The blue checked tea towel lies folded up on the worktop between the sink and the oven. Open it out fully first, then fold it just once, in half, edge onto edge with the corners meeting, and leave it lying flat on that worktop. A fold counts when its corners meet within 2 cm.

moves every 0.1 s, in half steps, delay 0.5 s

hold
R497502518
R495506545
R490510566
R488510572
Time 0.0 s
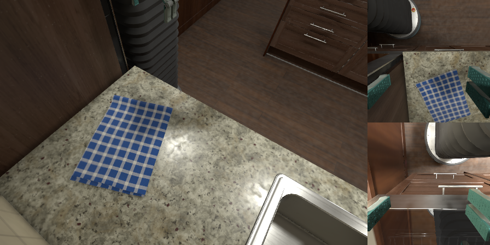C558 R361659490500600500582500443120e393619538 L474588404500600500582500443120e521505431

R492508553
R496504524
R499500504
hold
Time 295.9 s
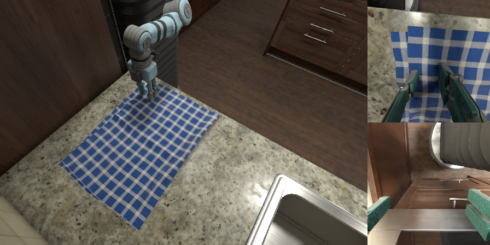C558 R359664505500600500582500443120e386619557 L465652379500600499587500451035e493605431

hold
L502506501502500501500
hold
hold
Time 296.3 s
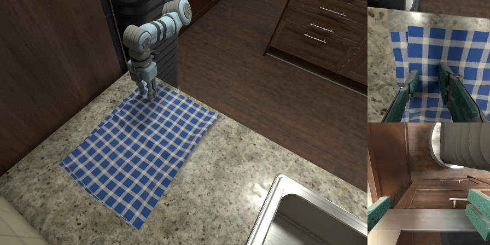C558 R359664505500600500582500443120e386619557 L465652379500600500587500451035e493605431

L502506501501500498492
hold
L502506501501500498490
L500504500500500500492
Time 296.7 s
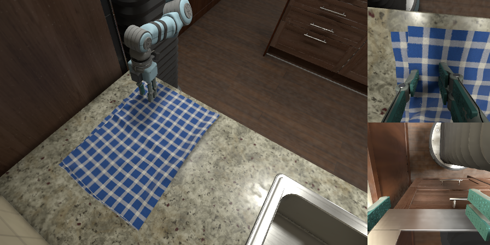C558 R359664505500600500582500443120e386619557 L465652379499600500587501451035e493605431

L500504500500500500490
L500504500
L499504502500500500492
L499506502500500500492
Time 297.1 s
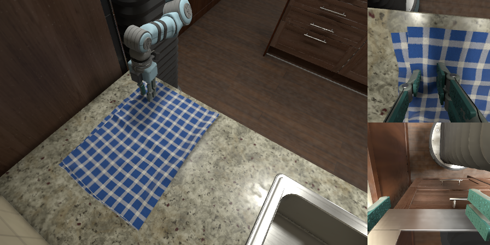C558 R359664505500600500582500443120e386619557 L465652379500600500587500451024e493605431

L497504500
L497504500501500498495
hold
L500504500500500500500
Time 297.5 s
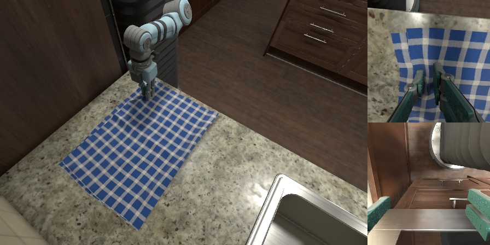C558 R359664505500600500582500443120e386619557 L465652379500600500587500451005e493605431

hold
hold
hold
L500500500
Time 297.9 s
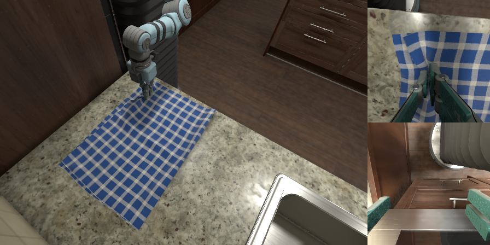C558 R359664505500600500582500443120e386619557 L464652379500600501587500451002e492605431

hold
L500498500
L500496500
L497494500
L497494500
L494494501
L493494503
